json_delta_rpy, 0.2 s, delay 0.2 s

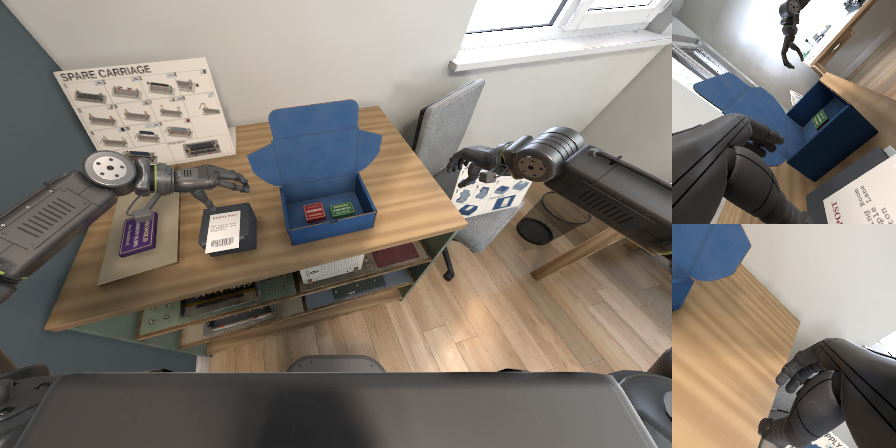R 556 -309 943, 17 4 -98, 95 26 18, 36, tips 13 15 104, 18 63 105, 3 63 105, -11 63 102, -23 65 91. L 492 258 933, 22 -31 -92, -31 87 -37, 81, tips 12 11 103, 18 -89 104, 3 -89 105, -11 -90 102, -23 -85 87. Base. Head 0 54. Camera 125 0 1339, 58 0 -81, 0 -100 0

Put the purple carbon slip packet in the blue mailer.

{"right": {"grip": 0.45}, "left": {"position": {"x": 0.4, "y": 44.5, "z": -8.1}, "rotation": {"roll": 2.6, "pitch": -0.6, "yaw": 0.7}}}
